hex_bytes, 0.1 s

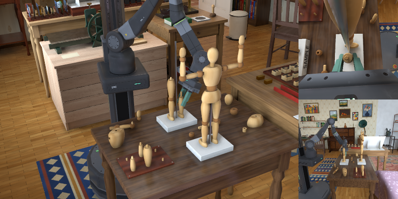R 114 794 1477, -44 87 -24, -49 0 87, 26. Base. Camera 1638, -2 46 89, 100 5 0

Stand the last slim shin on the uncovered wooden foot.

7F5802814800800800DA0800800800
